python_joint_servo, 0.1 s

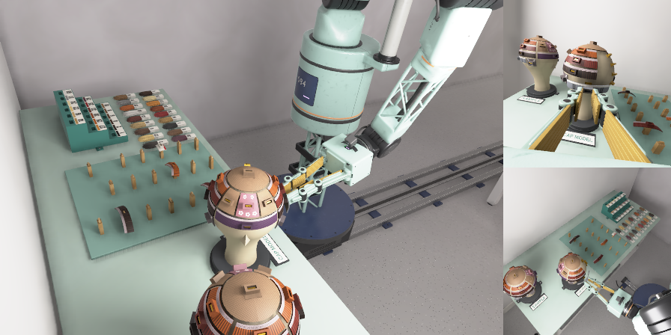R joints -68 73 130 61 -89 20, 544 490 170, 98 9 -20, 9 -100 0, 21. Torso joints 227. Camera 1041 1067 788, -44 -68 -59, -87 50 8
arm.servo_j([-1.190, 1.266, 2.268, 1.062, -1.558, 0.348])
arm.gripper.move(0.021)
torso.move(0.227)

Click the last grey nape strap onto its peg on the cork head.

arm.servo_j([-1.172, 1.260, 2.262, 1.044, -1.558, 0.335])
arm.gripper.move(0.000)
